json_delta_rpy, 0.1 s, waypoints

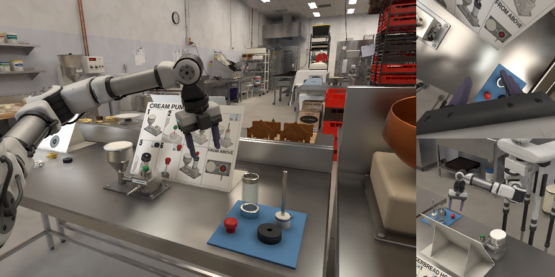R 744 -10 182, 25 2 -97, 87 -44 22, 63. Camera 219 -473 405, 73 63 -27, 65 -76 -3

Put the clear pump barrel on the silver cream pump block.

{"arm": {"position": {"x": 9.4, "y": -57.6, "z": 0.0}, "rotation": {"roll": -1.2, "pitch": 6.1, "yaw": 5.9}}}
